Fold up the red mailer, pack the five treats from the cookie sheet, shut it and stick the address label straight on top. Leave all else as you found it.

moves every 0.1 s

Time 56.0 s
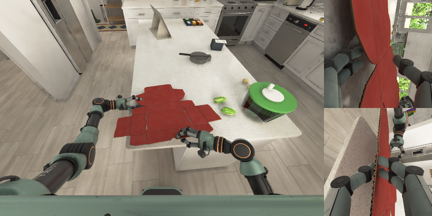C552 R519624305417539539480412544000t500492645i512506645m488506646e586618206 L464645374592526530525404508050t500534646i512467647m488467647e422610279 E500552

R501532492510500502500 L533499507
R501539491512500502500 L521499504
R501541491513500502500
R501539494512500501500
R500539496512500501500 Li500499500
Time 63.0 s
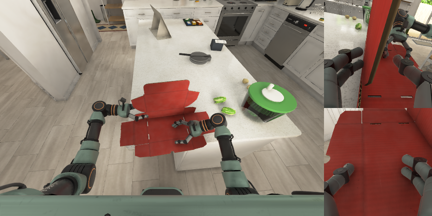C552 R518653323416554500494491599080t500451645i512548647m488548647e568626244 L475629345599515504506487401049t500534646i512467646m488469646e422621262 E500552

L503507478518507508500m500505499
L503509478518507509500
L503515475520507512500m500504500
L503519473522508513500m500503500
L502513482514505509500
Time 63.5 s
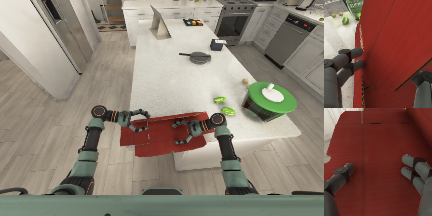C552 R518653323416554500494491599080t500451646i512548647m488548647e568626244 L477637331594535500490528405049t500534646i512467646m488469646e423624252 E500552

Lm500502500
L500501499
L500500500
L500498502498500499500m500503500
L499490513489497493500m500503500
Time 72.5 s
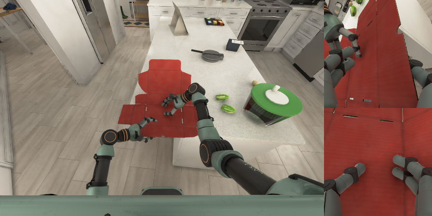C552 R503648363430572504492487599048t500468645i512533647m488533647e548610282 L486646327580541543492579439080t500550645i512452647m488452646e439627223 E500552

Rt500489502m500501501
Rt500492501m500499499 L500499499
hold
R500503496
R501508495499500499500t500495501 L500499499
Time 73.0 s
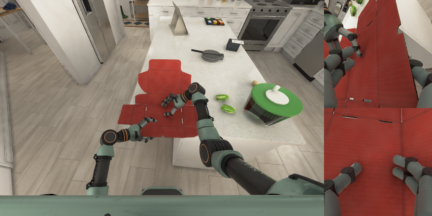C552 R503648363430571504493487599052t500463646i512533647m488533647e548610282 L486646327580541543492579439080t500549645i512452647m488452646e439627222 E500552

R501512493498500499500
R501512493t500495501
Rt500494501 L499500499t500498500
hold
hold
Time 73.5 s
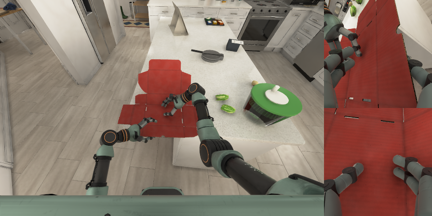C552 R503648363430571503493489599050t500467645i512533647m488534646e548610282 L485646327580541543492579439079t500548645i512452647m488452646e438627223 E500552

Rt500492501m500498500 Lt500499500
hold
L500499501
L500500501
Rm500497500 L500500501t500499500
Rt500492501 Lt500500501
Lt500501500
hold
Rt500491502 L500493502497500500500t500499500
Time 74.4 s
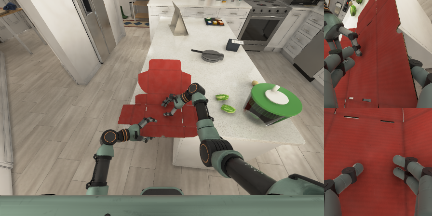C552 R503648363430571503493489599050t500466645i512533647m488534646e548610282 L485646327580541543492579439081t500550646i512452647m488452646e438627223 E500552

Rm500497501 L500484504492500499500t500499500
Rm500496501 L500478510485499499500
L499477518478497498500t500498500
L499481521476495498500t500497500
Rm500497500 L498487520478495499500t500496500
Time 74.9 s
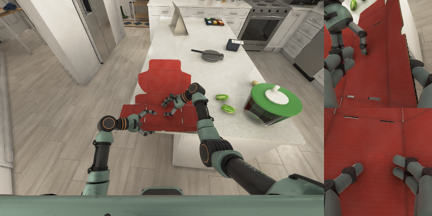C552 R503648363430571503493489599050t500466646i512533647m488533647e548610282 L485637334580550533497558418083t500552645i512452647m488452646e438628238 E500552

L499492518481494500500t500495500
L498494518482494500500
L499496524482494501500t500494500
Rt500492501 L499498533480494502500t500493500
L501502536485497504500
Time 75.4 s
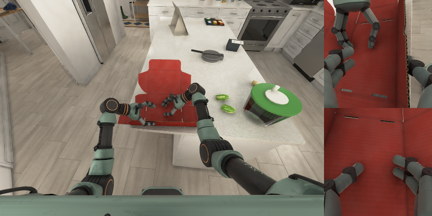C552 R503648363430571503493488599050t500466646i512533647m488534647e548610282 L484635345577560521507526404084t500553645i512452647m488452646e439624258 E500552

Rm500496499 L503506536494502507500t500491500
L504506526500504506500
L502503512t500490500
L500502503
Rt500493501 Lt500492501
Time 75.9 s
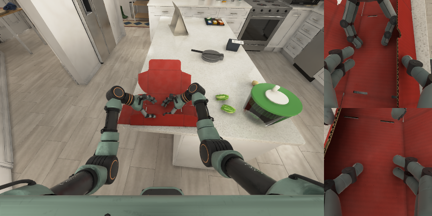C552 R503648363430571503493489599050t500466645i512533647m488534647e548610282 L486637356573566515502520402080t500549645i512452647m488452646e442619270 E500552

Lt500494501i500499500m500499500
L498499493500498499500t500500501i500495500m500495500
L496495479499495496500t500501501
L496496473502496495500t500503500
Rm500496500 L498499475507500496500t500504500i500498500
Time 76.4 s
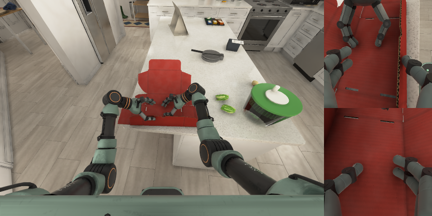C552 R503648363430571503493489599050t500466645i512533647m488534646e548610282 L484635349575563520508521402085t500550646i512448647m488448646e440622262 E500552

L500500479510503497500t500503500
Rm500495500 L500500481511503498500t500503500
R501508496 L488501483
R501502495 L469502486499499501500t500502499
R502499489t500494502 L455502491495497502500
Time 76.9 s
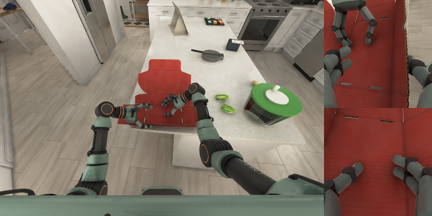C552 R503648362430572503493489599051t500465646i512533647m488533647e548610281 L478635339577559525506532405090t500554646i512447647m488447646e431626249 E500552

R504499479t500495501 L450502495493497502500
R506499473t500498501 L450503497493497502500
R507500471t500499500m500502500 L452503499493497502500
R507500473t500501500m500503500 L453503500494497502500t500499500
R507500473t500502499m500504500 L452503503494496502500
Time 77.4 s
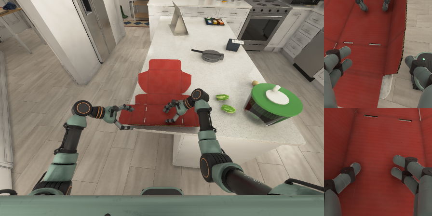C552 R506648350431572503493489599053t500462647i512533647m488531646e548618269 L451637338573565521511520403091t500555645i512447647m488447646e404618248 E500552

R505500480t500502499 L460503515494496502500
R503500491t500502499 L471502532496496502500
Rt500502500 L485503547497496501500
L499507552497497501500
L509509552497497502500
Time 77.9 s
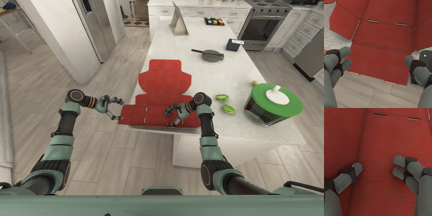C552 R507648345431572502492489599051t500464646i512533647m488533646e549620265 L438640357571568521517512402090t500554645i512447647m488447646e405612266 E500552

Rt500502500 L514510552498496502500
L519511548498496502500
L524511543498496502500
L522508533498497502500
Rt500501499 L513503516
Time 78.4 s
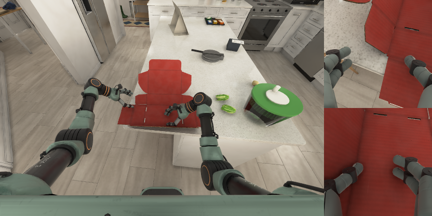C552 R507648344431572502492489599050t500466646i512533647m488533646e549620264 L447645381568570521523507403090t500554645i512447647m488447646e420600290 E500552

L504500503
hold
Rt500499500
hold
hold
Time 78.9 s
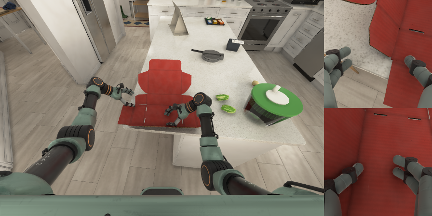C552 R507648344431572502492489599050t500466645i512533647m488533646e549620264 L448646382568571522524507403090t500554645i512447647m488447646e421599291 E500552

L502499498
L502499497
hold
hold
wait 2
B499501499
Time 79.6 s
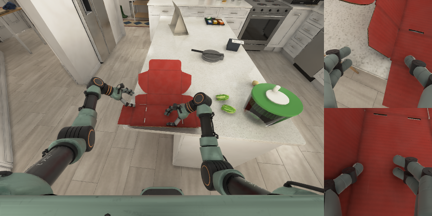C552 R507648344431572502492489599050t500466645i512533647m488533646e549620264 L448646382568571522524507403090t500554645i512447647m488447646e421599290 E500552

B498502498
B496503497
B495504496
Rm500499500 B494505495
B494505494
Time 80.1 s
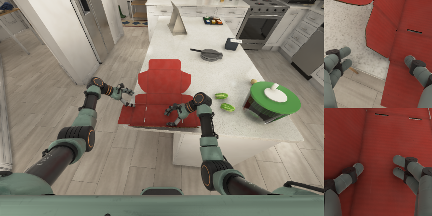C552 R507648344431572502492489599049t500467645i512533647m488533646e549620265 L448646382568571522523507403090t500554645i512447647m488447646e421600291 E500552

Rt500499501 B493506494
B493506494
B492506493
B492507493
Rt500498500 B492507494
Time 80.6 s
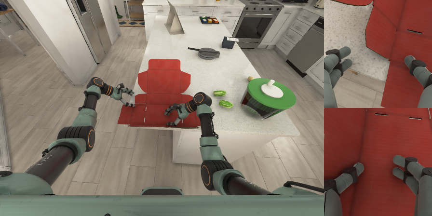C552 R507648345431572502492489599049t500467646i512533647m488533647e549620265 L448646382567571522524507403090t500554645i512447647m488447646e421599291 E500552

Rt500497500 B493506494
B493505494
B494505494
B495505495
Rt500497500 B496504496
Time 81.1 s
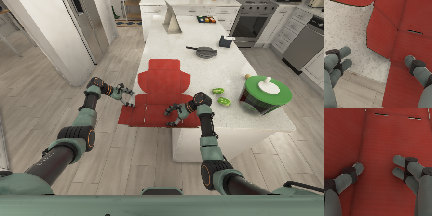C552 R507648345431572502492489599050t500466646i512533647m488533647e549620265 L448646382568571522524507403090t500554645i512447647m488447646e421599291 E500552

R500499499 B497503497
hold
B499500500
Rt500499500 B498501499
B497502498
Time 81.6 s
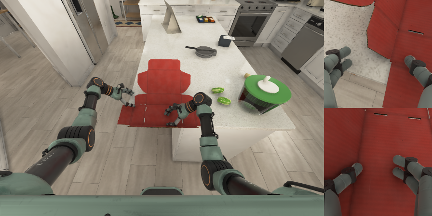C552 R507648344431572502492489599051t500465645i512533647m488533646e548620264 L448646382567571522523507403090t500554645i512447647m488447646e421599290 E500552

B496503496
Rt500500501 B495505495
B493506494
B493506494
Rt500499500 B493506494
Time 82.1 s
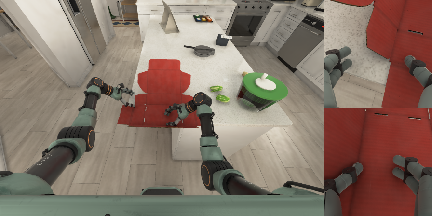C552 R507648344431572502492489599050t500466646i512533647m488533646e549620265 L448646382568570522523507403090t500554645i512447647m488447646e421600291 E500552

B493506494
B494505494
B495504496
B497503497
hold
